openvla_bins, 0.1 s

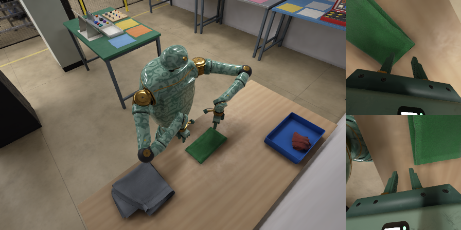R 60 165 1307, 6 66 75, 69 51 -51, 30. L 303 72 1372, 1 70 71, 30 -68 67, 45. Base. Camera 1975, -6 -66 -75

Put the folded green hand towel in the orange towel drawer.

128 128 128 128 128 128 71 130 132 128 127 138 139 114 128 128 128
